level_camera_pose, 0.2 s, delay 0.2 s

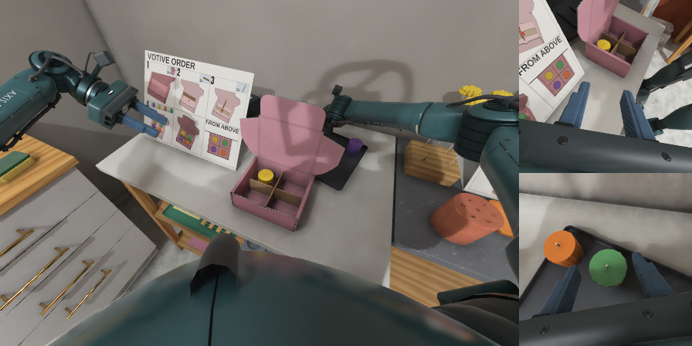R 224 453 633, 1 73 68, 100 0 -1, 66. L -249 293 406, 82 57 -8, -9 0 -100, 40. Base. Head -9 49. Camera 505, 0 76 65, 100 0 0
R556613408501573568600500499066 L438573352582557492491500400040 B500500500 E500500

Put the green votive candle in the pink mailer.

R556616409501573569600500499066
